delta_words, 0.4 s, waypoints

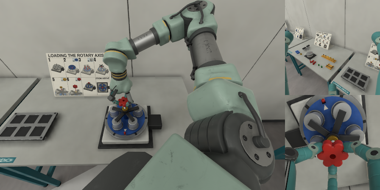R -88 454 398, 1 100 0, -70 0 72, 38, tips 0 -26 146, 23 14 145, -23 14 146. L -555 40 -55, -64 7 76, 67 -43 61, 142, tips 0 82 147, 71 -41 147, -71 -41 147. Base. Head -46 46. Camera 674, 0 72 70, 100 0 0

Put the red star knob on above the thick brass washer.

R down 7 close 15t500521491i476486487m524484487 L left 1 tipaway 0 B500500500 E501500
